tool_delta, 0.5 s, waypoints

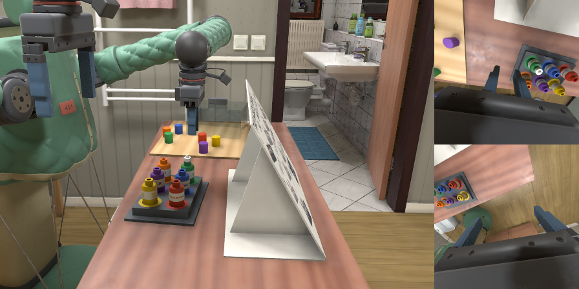R -220 134 575, 0 100 0, -19 0 -98, 110. L -60 312 1002, 0 100 0, -10 0 -99, 29. Camera 453, 0 34 94, 100 -1 0

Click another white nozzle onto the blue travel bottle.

R500501501 L563343532501499500500
